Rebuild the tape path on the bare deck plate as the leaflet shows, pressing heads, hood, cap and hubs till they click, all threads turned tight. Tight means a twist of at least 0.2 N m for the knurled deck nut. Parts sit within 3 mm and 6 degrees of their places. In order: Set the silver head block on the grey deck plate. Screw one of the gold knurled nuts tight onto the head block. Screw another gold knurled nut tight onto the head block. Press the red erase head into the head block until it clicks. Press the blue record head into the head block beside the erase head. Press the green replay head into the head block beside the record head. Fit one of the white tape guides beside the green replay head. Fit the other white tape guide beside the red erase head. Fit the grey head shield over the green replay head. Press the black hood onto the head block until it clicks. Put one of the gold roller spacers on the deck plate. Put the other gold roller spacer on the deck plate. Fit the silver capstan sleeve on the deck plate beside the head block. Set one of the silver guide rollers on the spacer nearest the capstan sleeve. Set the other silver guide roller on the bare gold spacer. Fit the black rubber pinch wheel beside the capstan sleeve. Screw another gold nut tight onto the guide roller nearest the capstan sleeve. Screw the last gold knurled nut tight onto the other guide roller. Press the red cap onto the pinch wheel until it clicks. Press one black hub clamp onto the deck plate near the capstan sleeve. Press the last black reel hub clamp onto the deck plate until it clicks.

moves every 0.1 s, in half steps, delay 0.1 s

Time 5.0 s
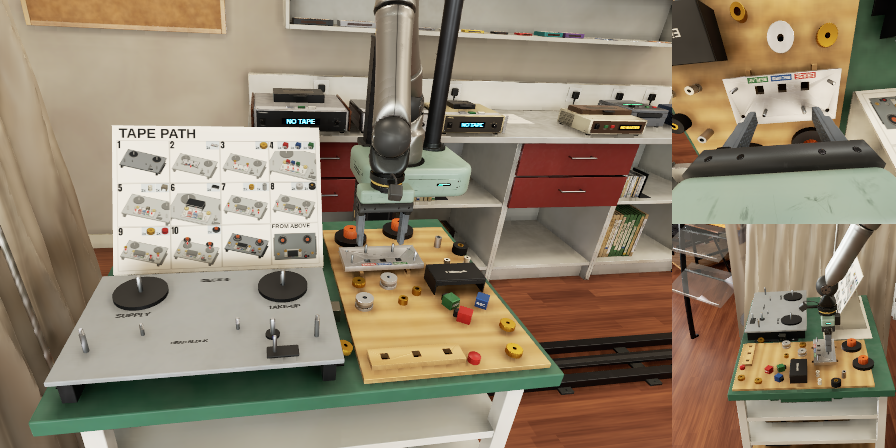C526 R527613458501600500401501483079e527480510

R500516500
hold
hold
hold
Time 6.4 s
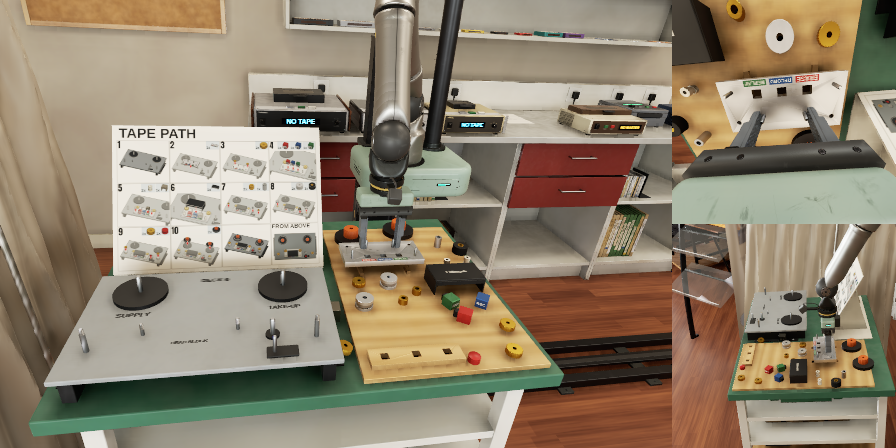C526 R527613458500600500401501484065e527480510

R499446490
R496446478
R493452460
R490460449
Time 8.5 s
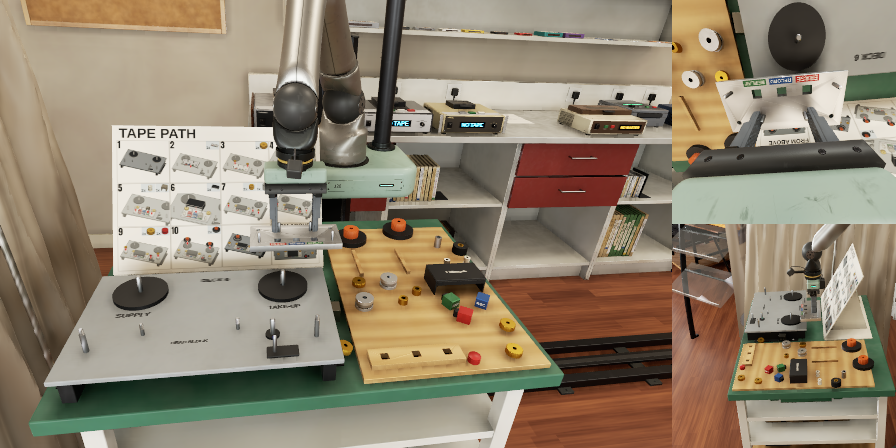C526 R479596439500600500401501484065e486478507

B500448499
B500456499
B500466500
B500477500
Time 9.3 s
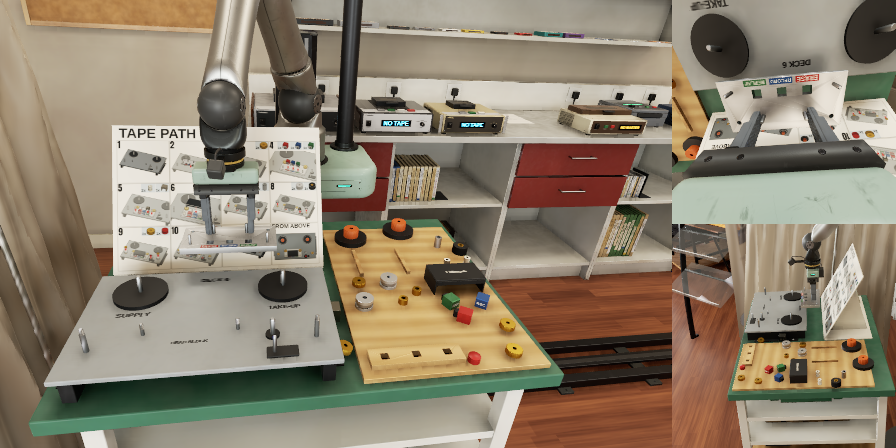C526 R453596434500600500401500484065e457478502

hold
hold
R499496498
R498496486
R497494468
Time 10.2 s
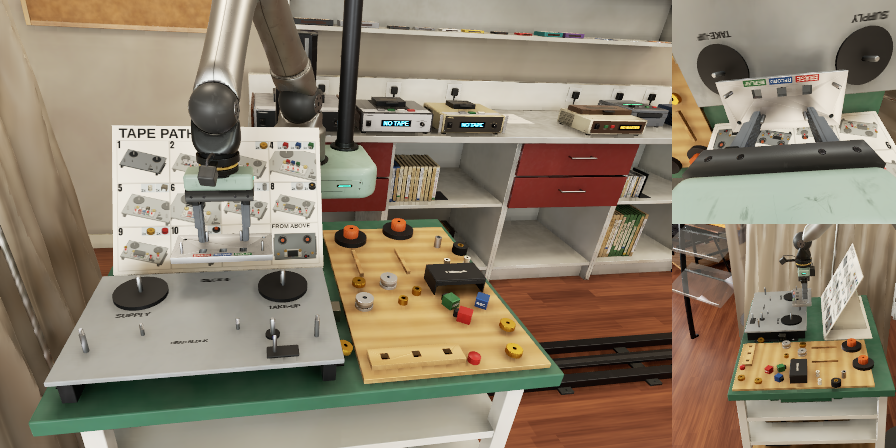C526 R452595423500600501401501484065e456483495

R492496409
R494498408
R492498409
R492498409
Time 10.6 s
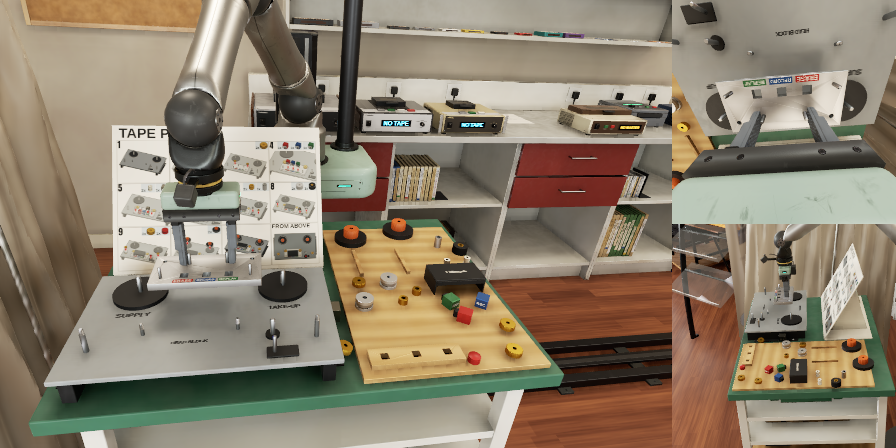C526 R450594400501600501401501484065e455498479

R491502413
R494510423
R496518451
R498524478498498501500
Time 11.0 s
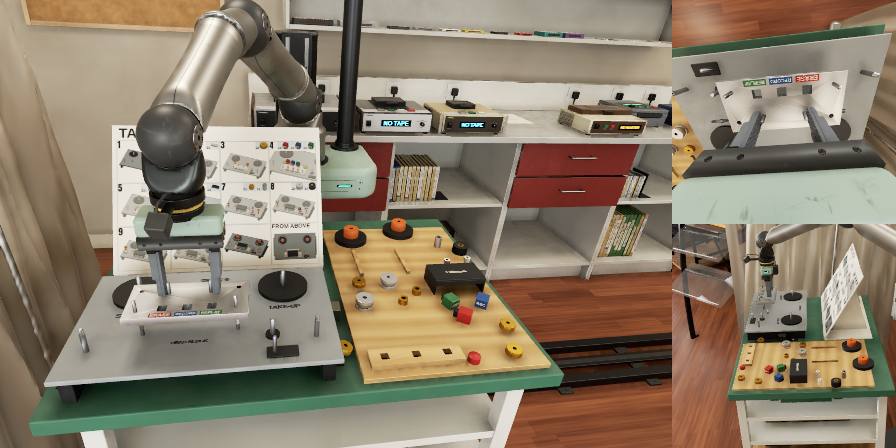C526 R449596382501600501401501484065e456515468

R498512492
R499502498
hold
hold
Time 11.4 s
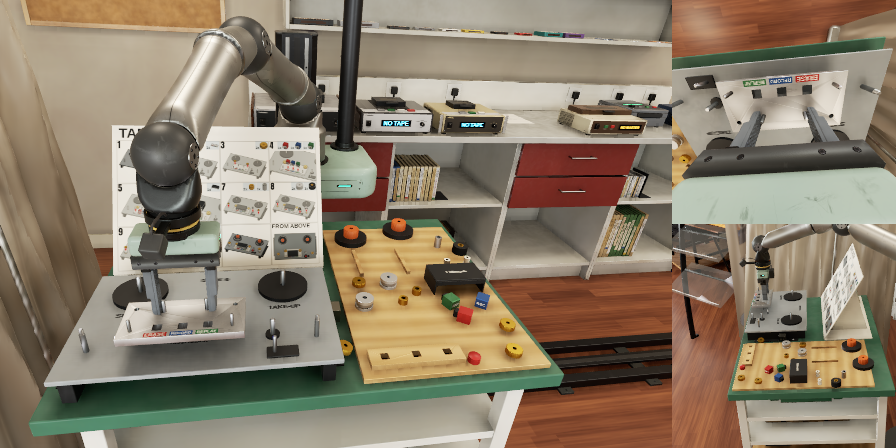C526 R448599380500600500401500483065e456517467

hold
hold
R500506500
R502514501
R502510501
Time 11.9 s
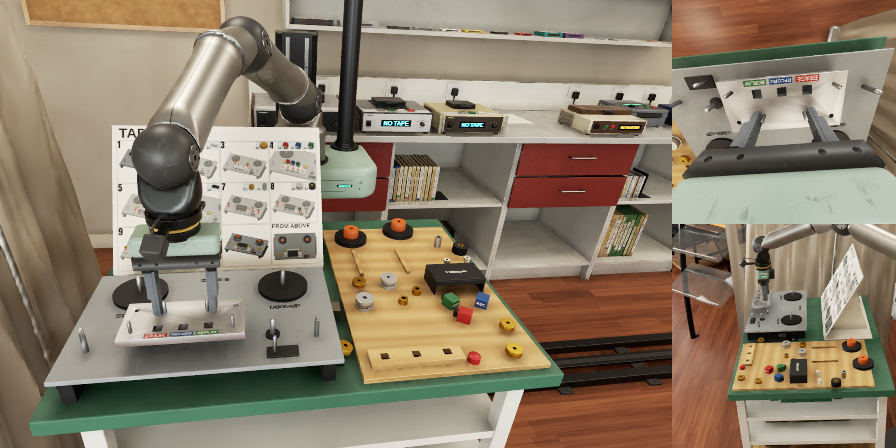C526 R449601380500600500401500483065e456517467

hold
hold
R500498500500502500500
R500502500
R500506500
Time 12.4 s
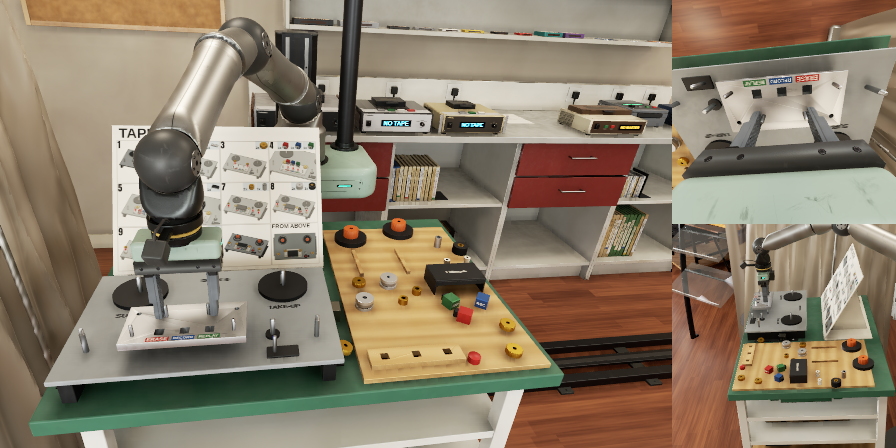C526 R449602380500600500401500484065e456518467

R498508501
R498508501
R500508500
R500508500
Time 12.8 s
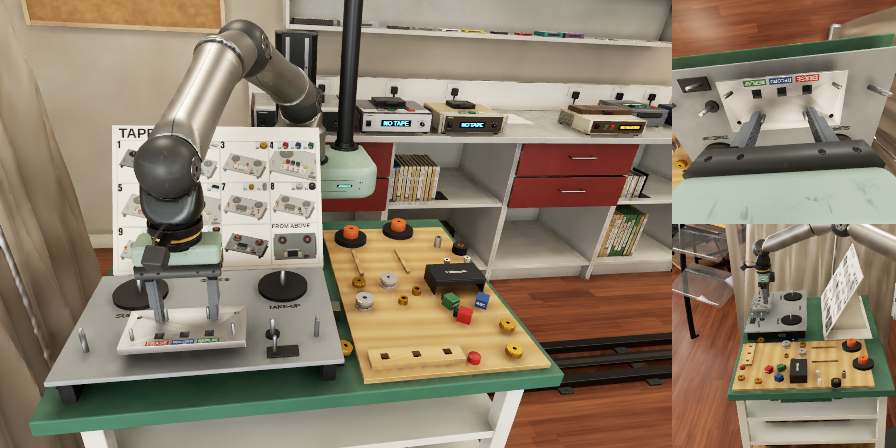C526 R449604380500600500401500484065e456519466

R500508500
R500508500
R500508500
R500512500
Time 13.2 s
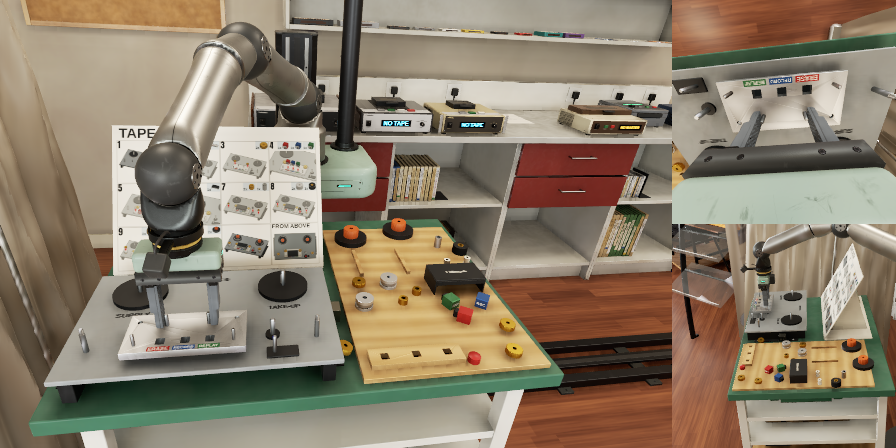C526 R449606380500600500401500484065e456519466

R500498500
hold
hold
hold
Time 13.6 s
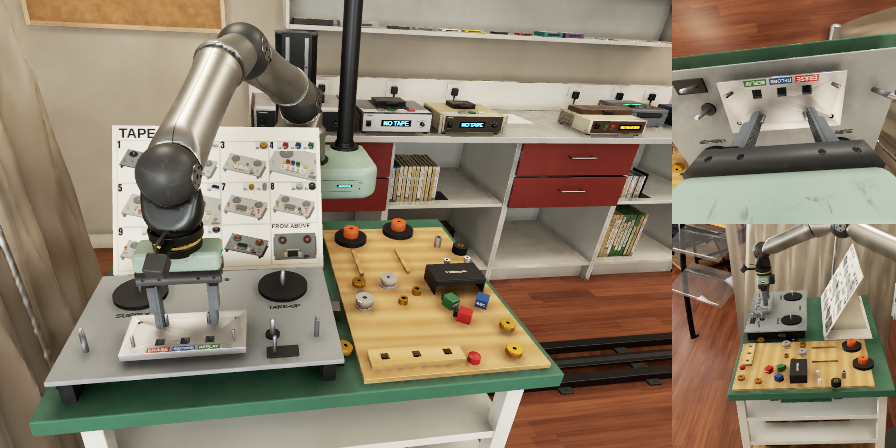C526 R449606380500600500401500484065e456519466

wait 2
R502498501
R502502501
R501506502
R501510502
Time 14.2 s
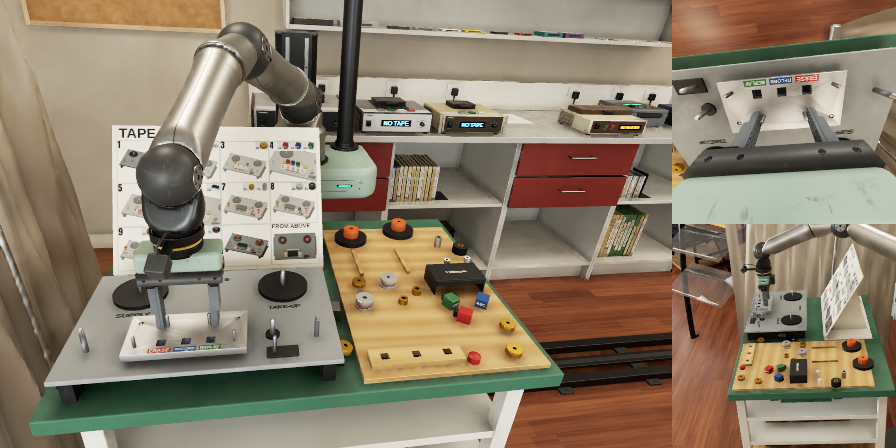C526 R449606380500600500401500484065e456519466

R501510502500500500500
R501506502
R501504502
hold
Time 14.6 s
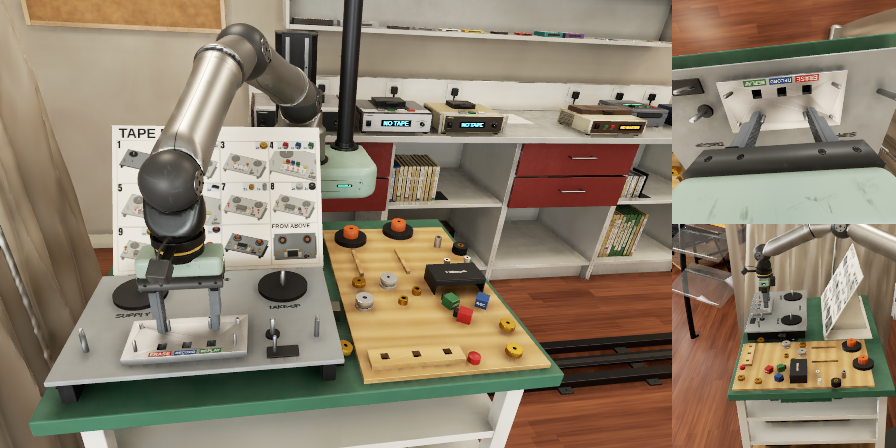C526 R449608380500600500401500484065e456520466

hold
R500498500500500500500
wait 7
R500500500500500500510
R500500500500500500506
hold
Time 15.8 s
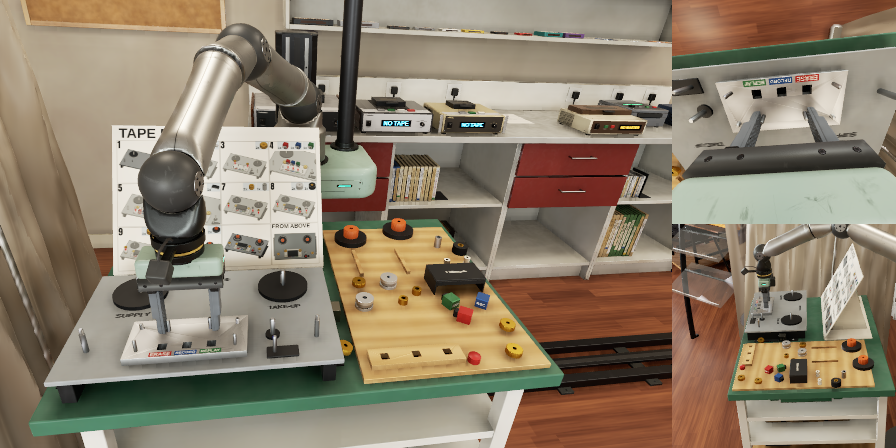C526 R449609381500600500401500484076e456520466

hold
hold
hold
R500486500
R501470502
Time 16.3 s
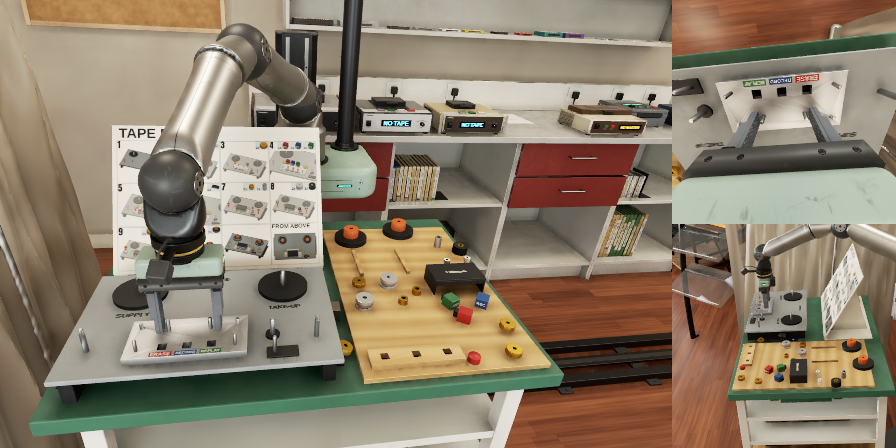C526 R449608381500600500401500484071e456520466

R503458503
R511454507
R532462524
R557476544
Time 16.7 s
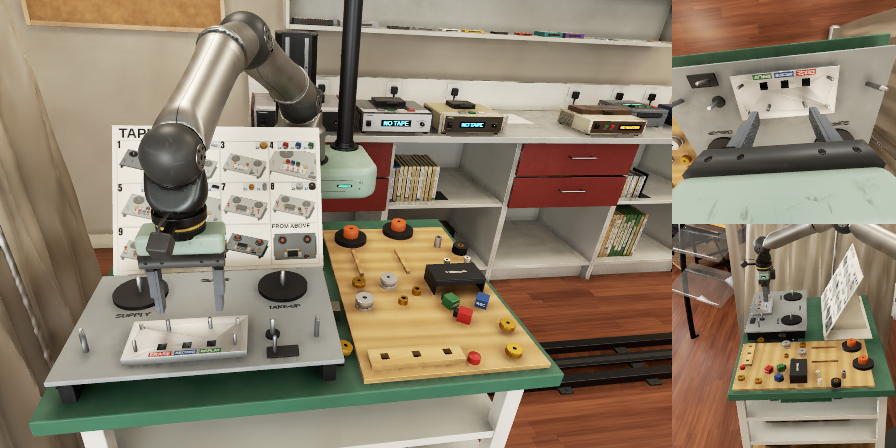C526 R451599382500600500401500484071e456515468

R572488554
R576496559
R576500561
R578500560
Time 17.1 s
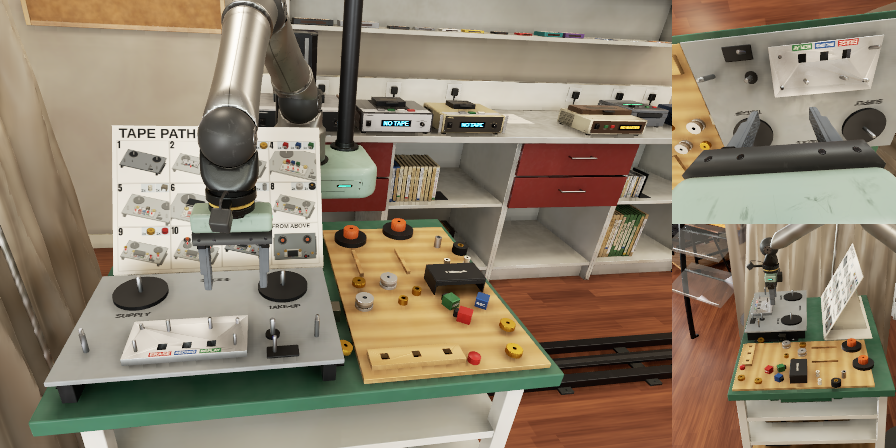C526 R466597394500600499401500484071e462501475

R578500560
R578500560
R578500560
R578504560
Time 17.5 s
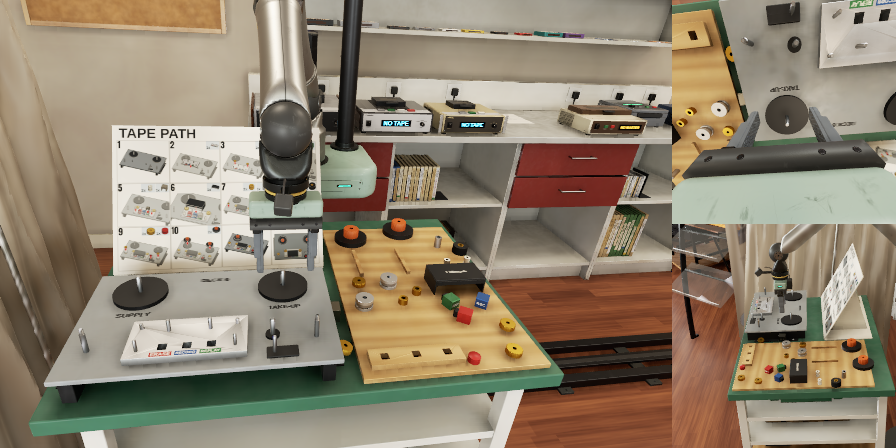C526 R484597408500600499401500484071e470491483

R576510561
R576516559
R575524557502500499500
R573530556
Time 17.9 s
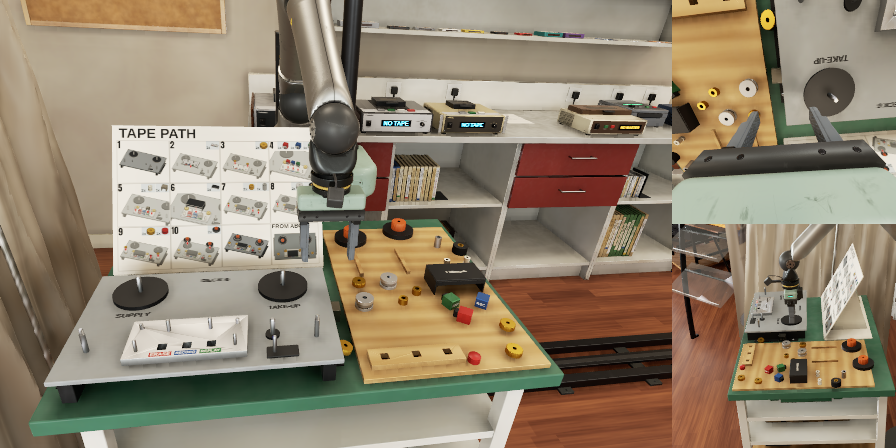C526 R503601423500600500401500484071e480485489

R565540552
R554546542
R533544526
R514536511
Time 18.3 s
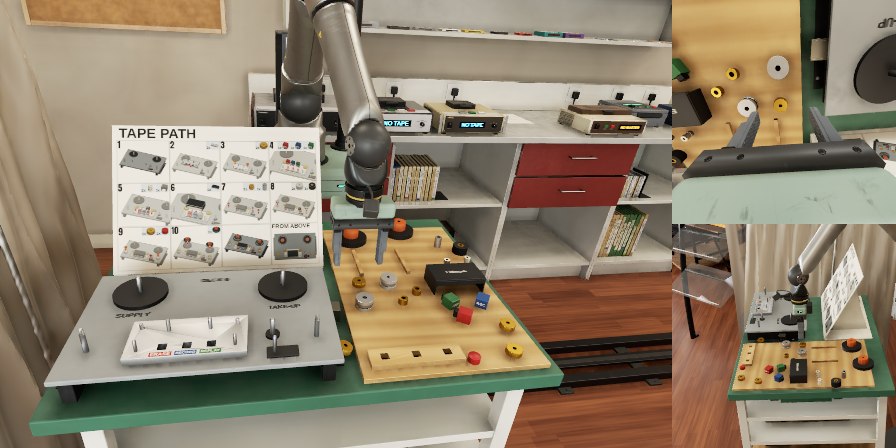C526 R515609432500600500401500484071e486485489

R503522503
hold
hold
hold
hold
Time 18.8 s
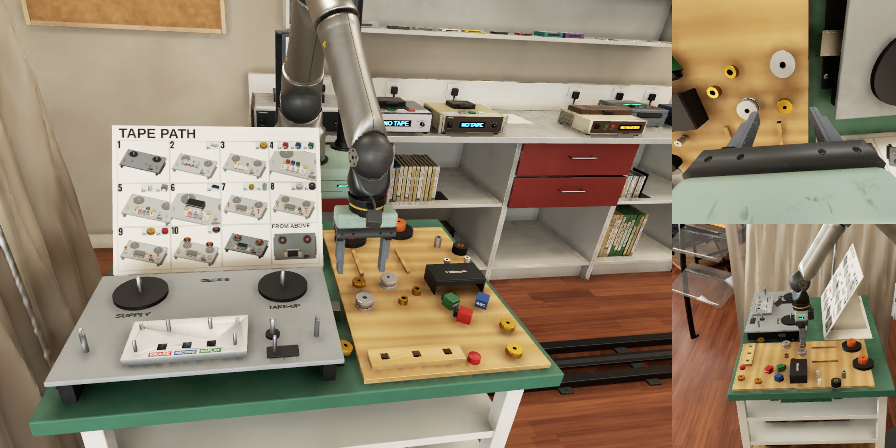C526 R516613433500600500401500484071e488487487

R500500500500498500468
hold
R500500500500500500500
hold
hold
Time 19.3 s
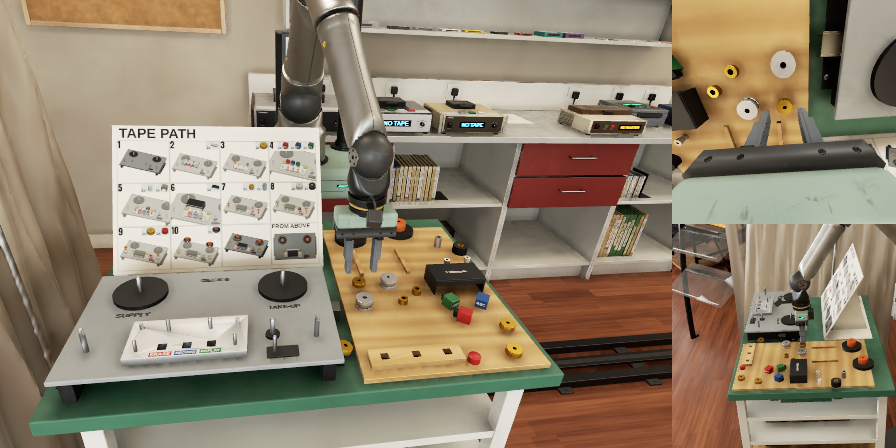C526 R516613433500600500401500483039e488487487

hold
R499516498e495510489
R497532497
R497538497
R500534500
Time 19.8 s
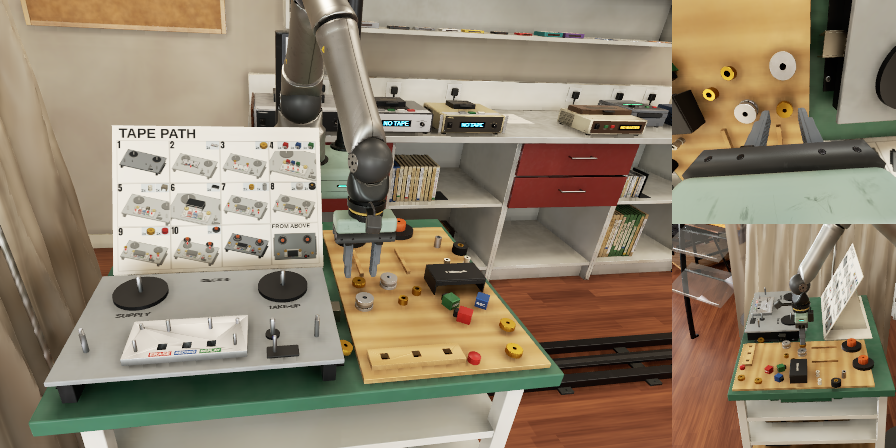C526 R515618432500600500401500483039e488491484

R500520500
hold
hold
hold
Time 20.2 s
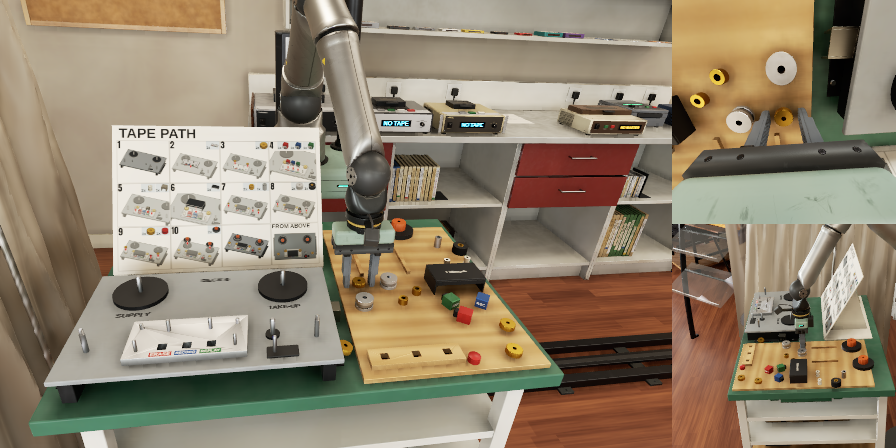C526 R515621432500600500401500483039e489492482

R500500500500500500475
hold
hold
hold
hold
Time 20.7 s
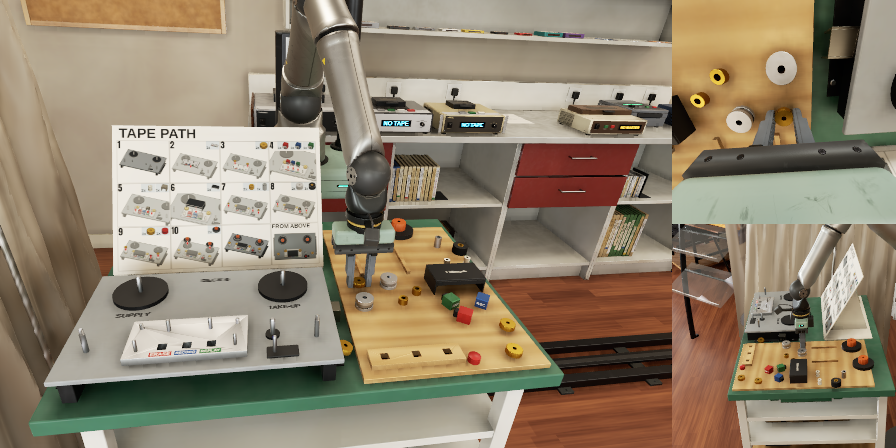C526 R515621432500600500401500483025e489492482

hold
R500482500
R499464498
R498452499
R494448493
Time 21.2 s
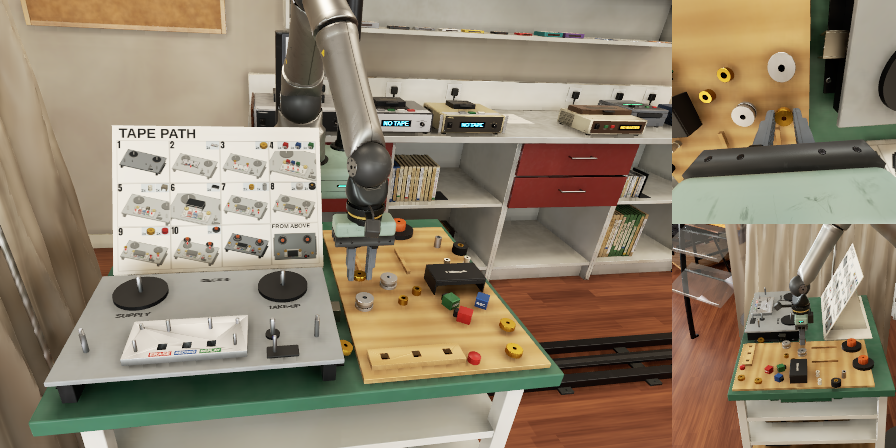C526 R515616432500600500401500483025e488490484

R477446478500502500500
R457446459500504500500
R439456443500504500500
R429466436500504500500
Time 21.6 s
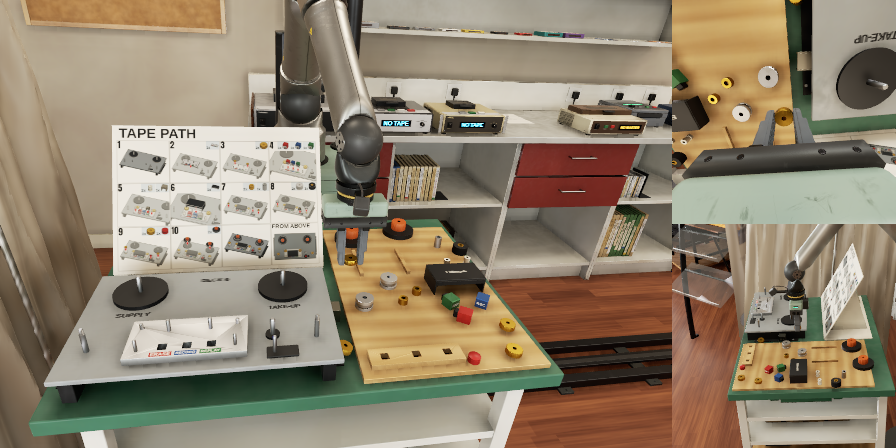C526 R506603424500600500401500485025e481486488

R425478430500504500500
R425486428500506500500
R423494429
R423500429498504501500
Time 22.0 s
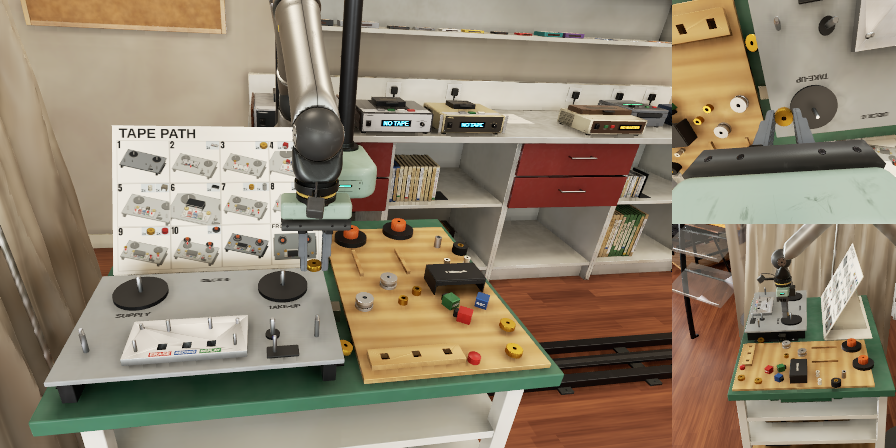C526 R489599408500600501401500489025e474491482

R423502429498506501500
R423500429
R425504430500504500500
R434510438498506501500
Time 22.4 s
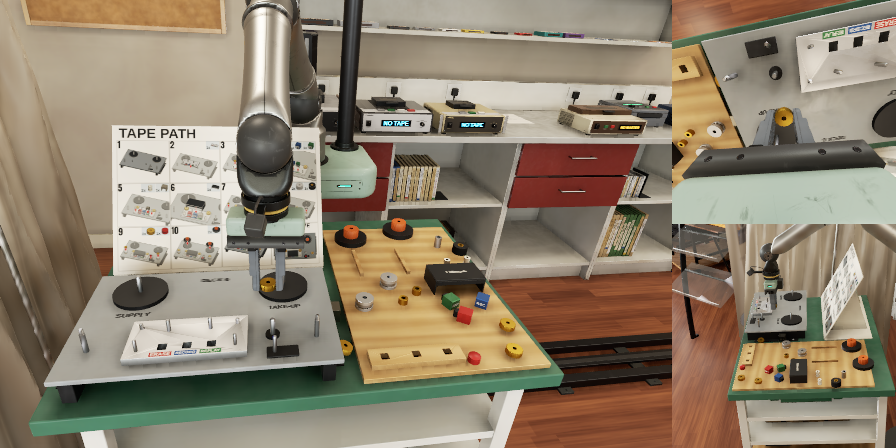C526 R474599394500600500400500492025e468499476

R456520457
R479528479
R491520492
hold
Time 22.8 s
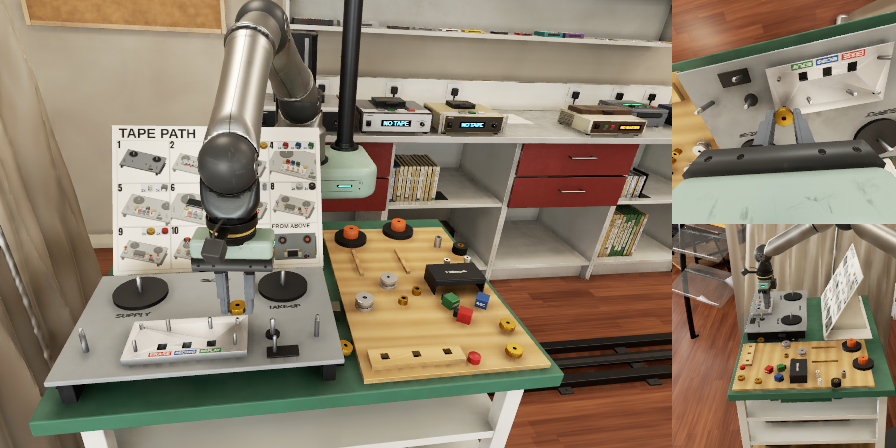C526 R466604386500600500400500494025e464509469

hold
hold
R500502500
R502506501502500501500
R502508501
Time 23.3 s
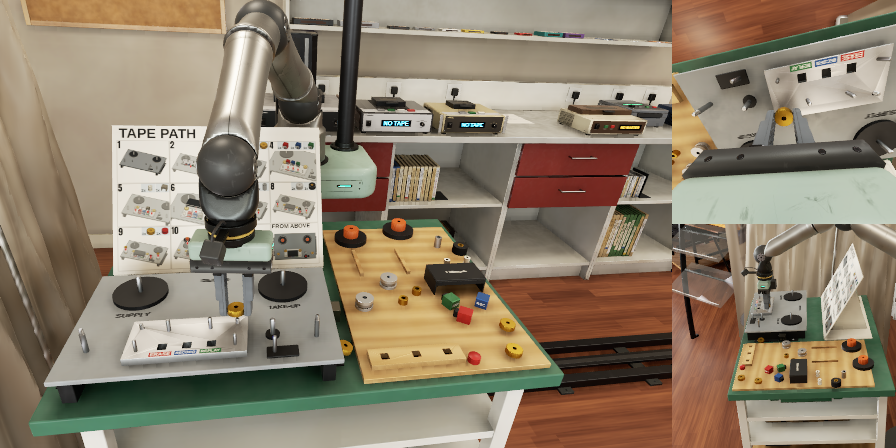C526 R465604386500600499400500494025e464510469

R502510499
R500512500
R500512500
R500508500
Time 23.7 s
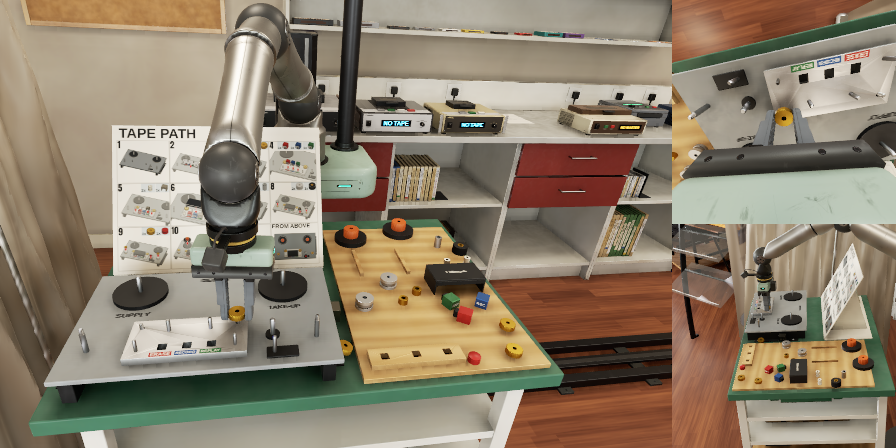C526 R466607386499600501400499494025e465512468

hold
R501504502
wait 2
R501504502500516500500
R501504502500532500500
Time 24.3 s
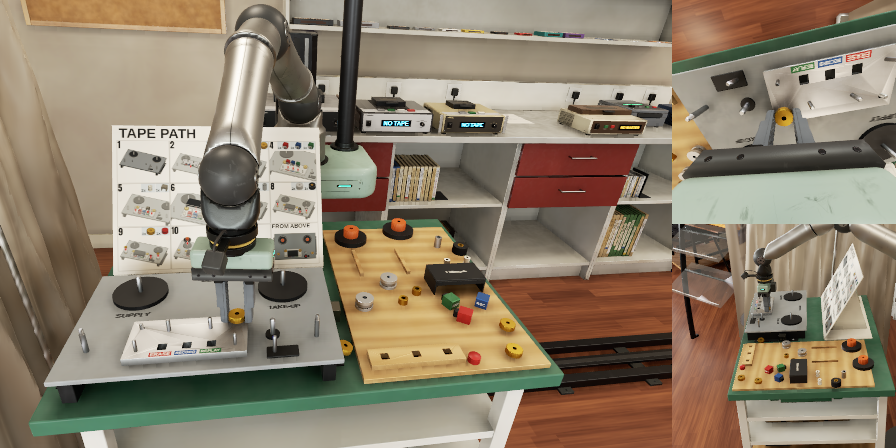C526 R466607386500600500400500494025e465512468

R501504502500544500500
R501504502500550500500
R501504502500554500500
R501504502500552500500
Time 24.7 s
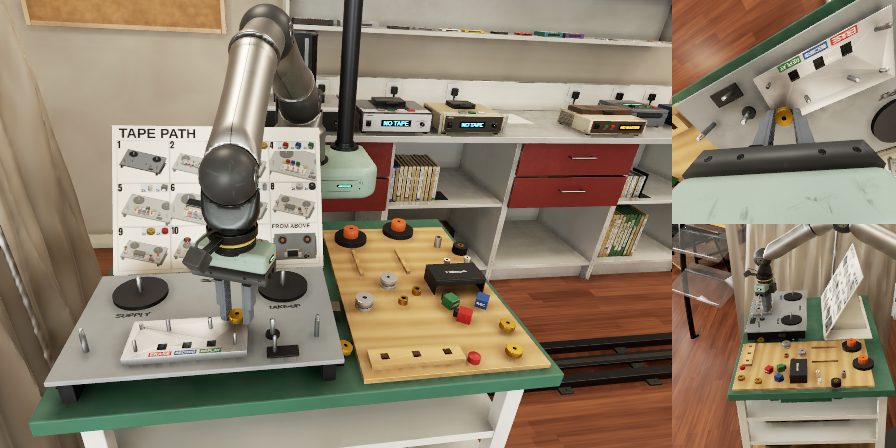C526 R466607386500600500403500525025e467511468

R501504502500546500500
R501504502500538500500
R501498502502524499500
R501494502
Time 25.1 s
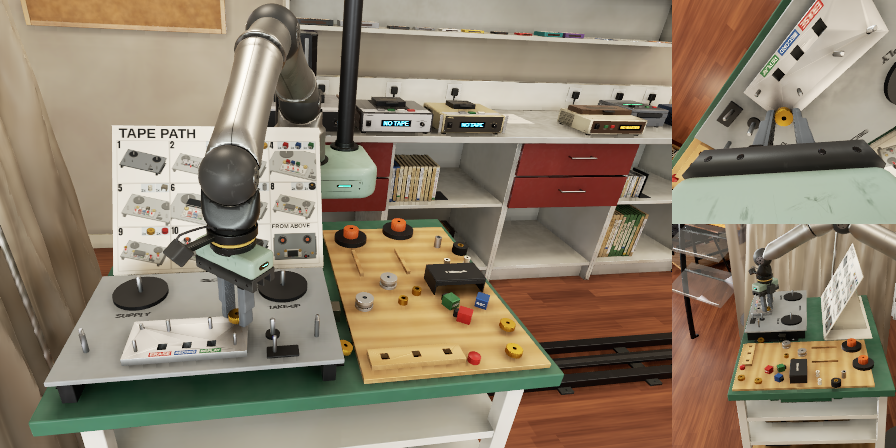C526 R466607386500600500417500556025e470511468

R501492502500502500500
hold
hold
R501498502500500500510
R500502500e493502498
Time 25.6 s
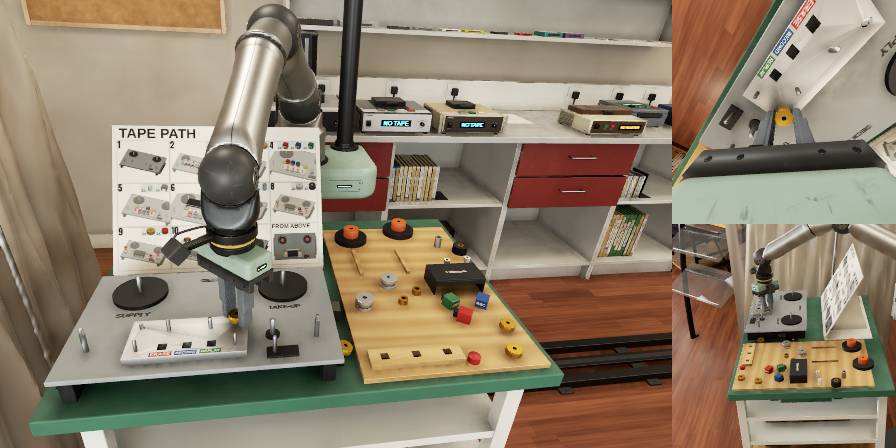C526 R466607386500600501420500560025e470511468

R500504500e493504498
hold
hold
R502498499500500500491
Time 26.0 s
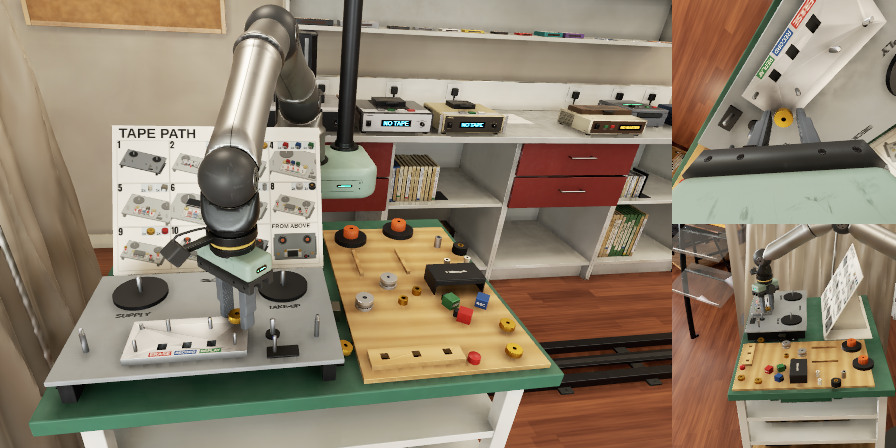C526 R466608386500600501420499560035e469512468

hold
hold
R516502506
R529504512
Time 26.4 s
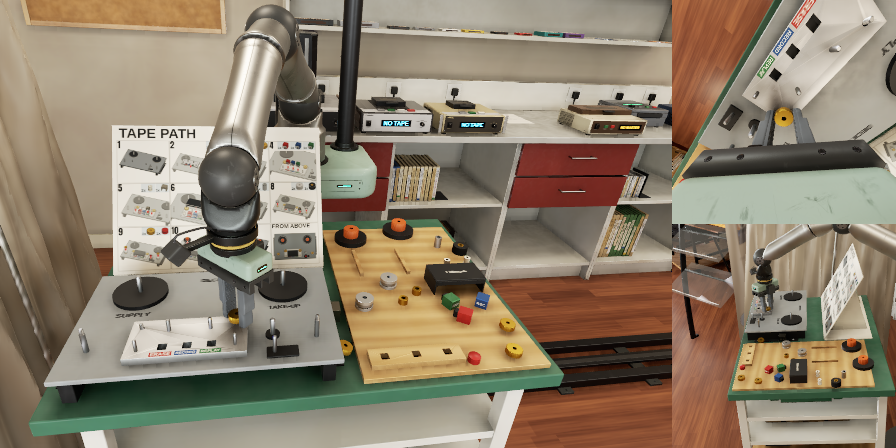C526 R466608386500600501420499560026e470511468

R512502519498498499500
R488502516
R464500492
R458500464
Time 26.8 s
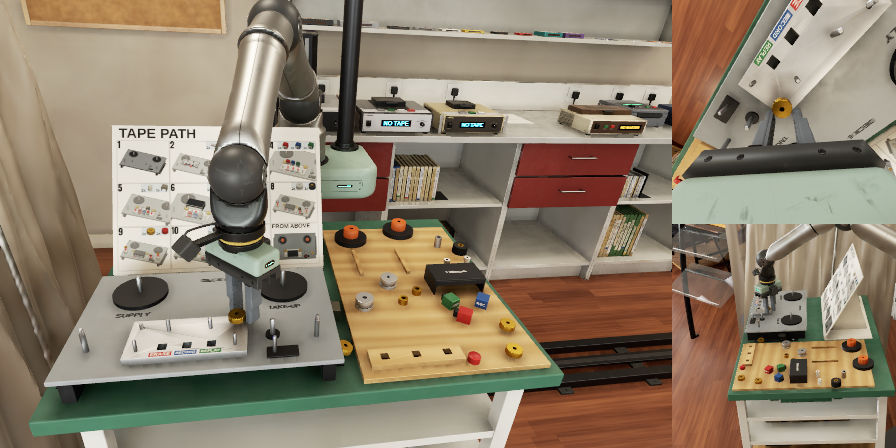C526 R467608389500600499419500559027e470508470

R476500459
R507500475
R533500507501502502500
R541500534
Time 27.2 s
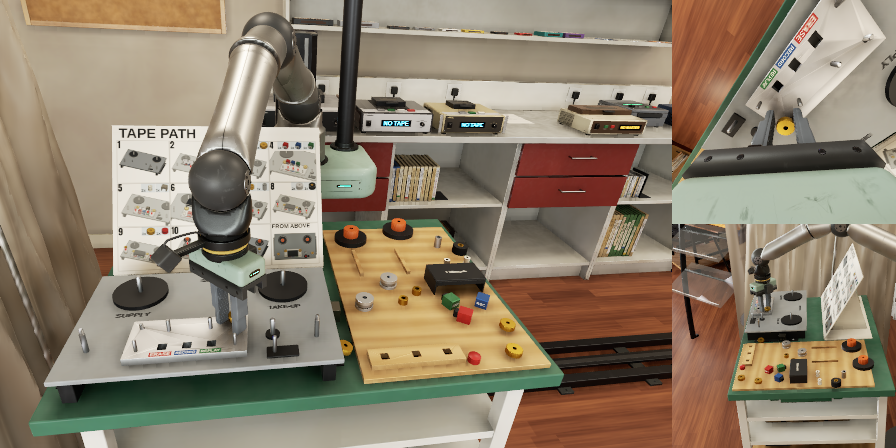C526 R464608382500600500419500559027e468515466

R524500539
R493500525
R467500493
R459500466
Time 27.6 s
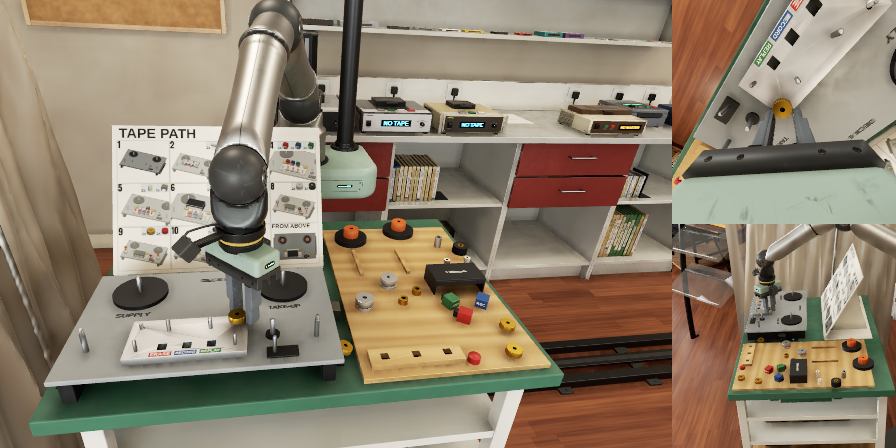C526 R467608389500600500419500559027e470508470

R476500459
R507500475
R533500507
R543500533
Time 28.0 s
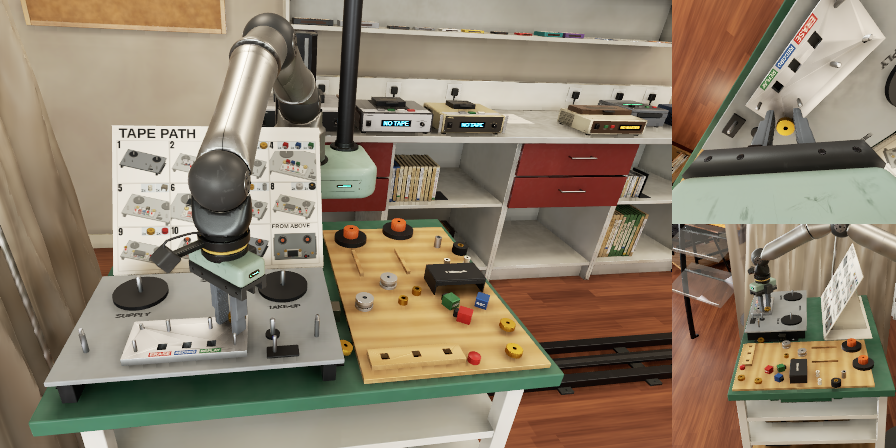C526 R464608382500600500420500560027e469515466

R525500541
R493500525
R467500493
R459500466
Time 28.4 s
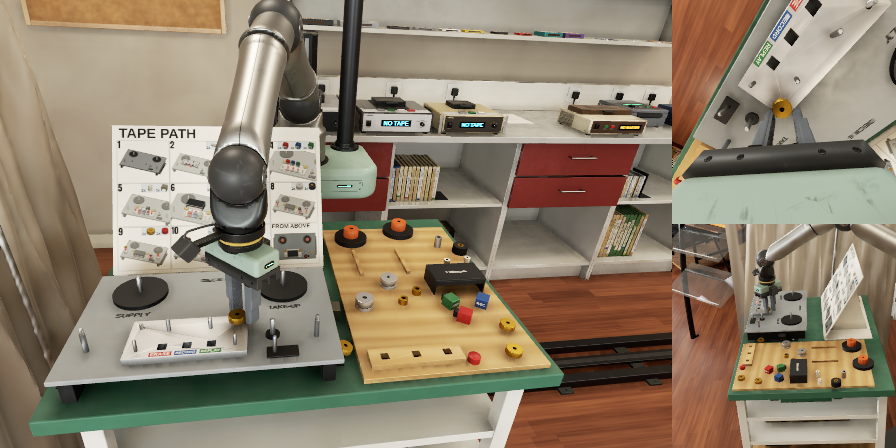C526 R467608389500600500419500559027e469509469

R477498459
R509500474
R533500507
R542500536
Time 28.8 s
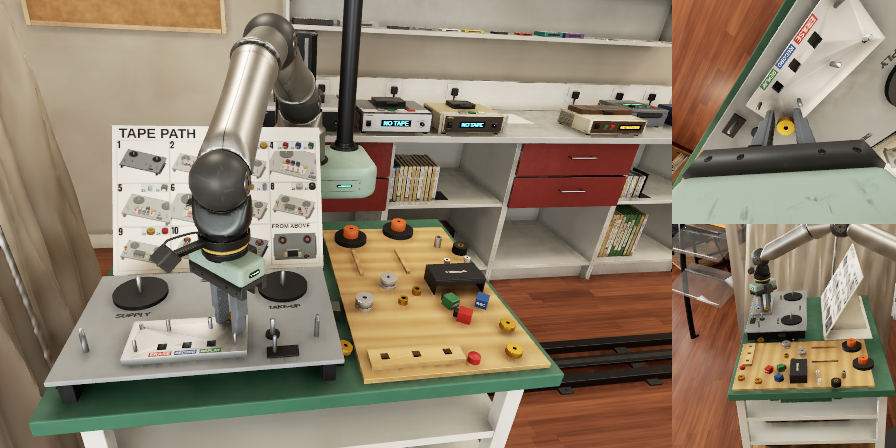C526 R464608382500600500420500560027e469515466

R525500541
R493500525
R467500493
R459500466
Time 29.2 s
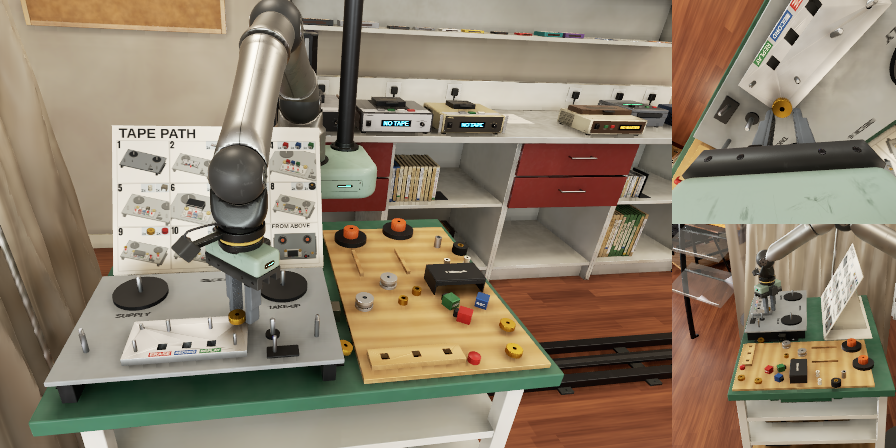C526 R467608389500600500419500559027e470508470

R476500459
R509500474
R533500507
R541500534
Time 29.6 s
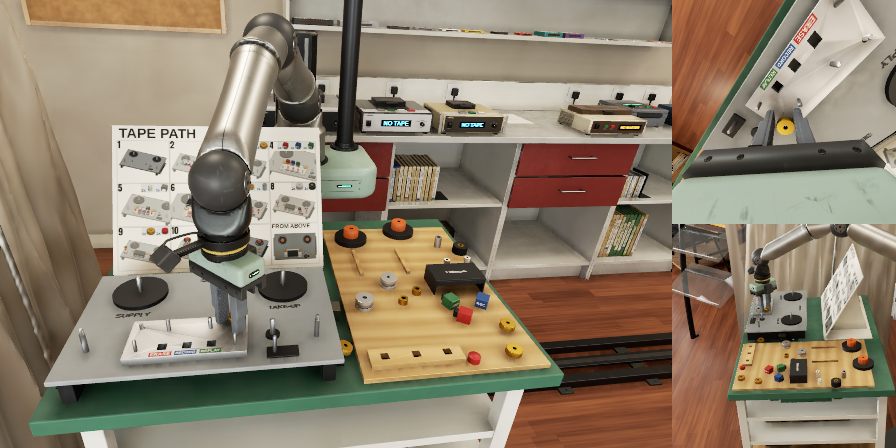C526 R464608382500600500420500560027e469515466

R525500541
R493500525
R467500493
R458498464
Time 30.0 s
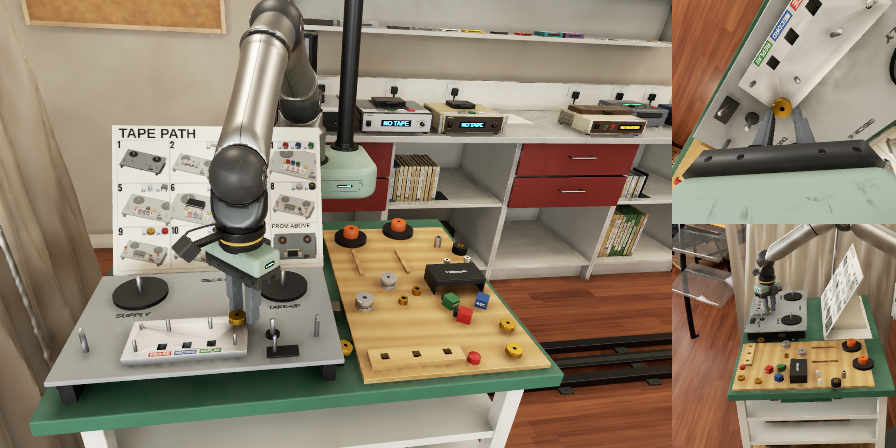C526 R467608389500600500419500559027e470509469

R476498459
R509500474
R536500508
R541500534
